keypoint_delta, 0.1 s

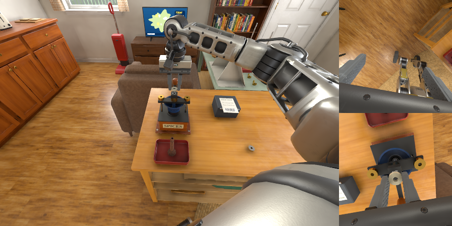R 20 310 453, 0 100 0, -100 0 5, 25. L -426 120 127, 0 100 0, 89 0 45, 110. Base. Head -27 46. Camera 547, 0 72 70, 100 0 0

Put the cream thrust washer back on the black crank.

R500505500494500500506500500 B500500500
